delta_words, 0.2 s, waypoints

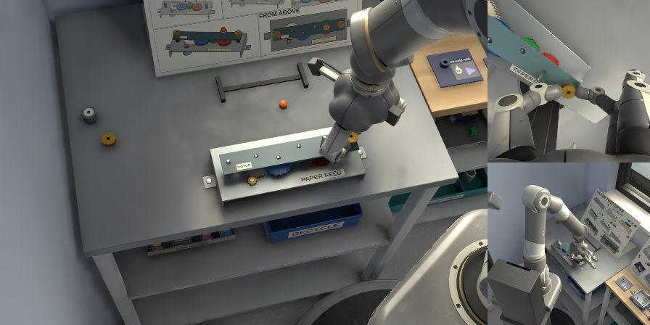R 220 940 573, 3 100 3, 65 -4 76, 19, tips 0 -23 157, 30 106 171, 0 20 159, -30 109 169. Base. Camera 1004, 3 87 49, 100 -4 0

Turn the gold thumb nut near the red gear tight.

R left 1 cw 1 open 3t500497500i500507495m500501500r500506496 B500500500
